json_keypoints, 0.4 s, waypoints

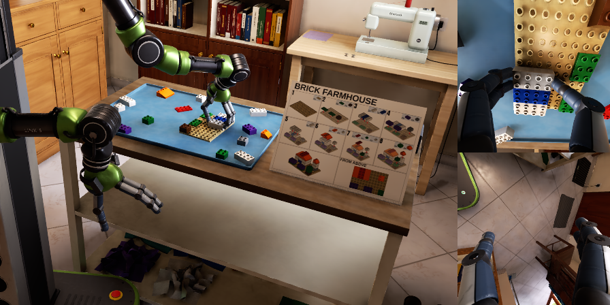R 306 -228 122, 52 -2 -86, 86 -3 52, 126, tips 0 -75 146, 12 74 147, -12 74 147. L 460 497 34, 2 0 -100, -91 42 -2, 57, tips 0 36 144, 12 -38 146, -12 -38 146. Base. Camera 540 -1130 817, -2 87 -49, 100 6 7
{"right": {"points": [243.8, -226.4, 224.6, 243.5, -226.3, 84.1, 368.4, -230.3, 159.8], "thumb": [0.0, -74.9, 145.6], "index": [11.5, 73.7, 146.7], "middle": [-11.5, 73.7, 146.7]}, "left": {"points": [457.5, 496.9, 153.9, 425.4, 512.7, 33.0, 495.2, 480.6, 34.7], "thumb": [0.0, 35.9, 143.9], "index": [11.5, -38.1, 146.2], "middle": [-11.5, -38.1, 146.1]}, "base": [0.0, 0.0, 0.000]}

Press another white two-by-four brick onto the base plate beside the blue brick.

{"right": {"points": [244.6, -225.6, 224.8, 244.0, -225.8, 84.4, 369.0, -229.7, 159.9], "index": [11.5, 73.6, 146.8], "middle": [-11.5, 73.6, 146.8]}, "left": {"points": [454.9, 497.0, 140.6, 430.2, 508.5, 19.7, 486.7, 482.6, 21.6], "thumb": [0.0, 5.4, 134.9], "index": [11.5, -11.2, 140.4], "middle": [-11.5, -12.0, 140.8]}, "base": [-0.1, -0.1, 0.000]}
